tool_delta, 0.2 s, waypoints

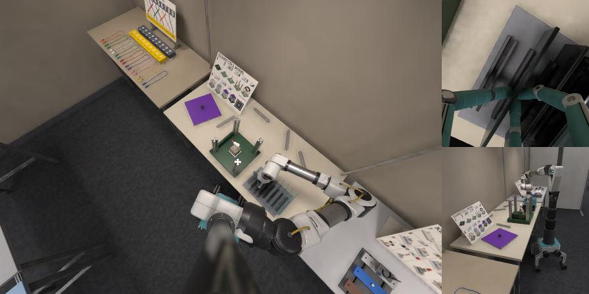R 255 1099 177, 0 100 0, 69 0 -73, 1, tips 0 -11 199, 4 2 199, -5 2 199. Base. Head 24 69. Camera 1995, 0 93 36, 100 0 0

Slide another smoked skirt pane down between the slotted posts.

R500499484500500500506t500513496i482490491m516491492
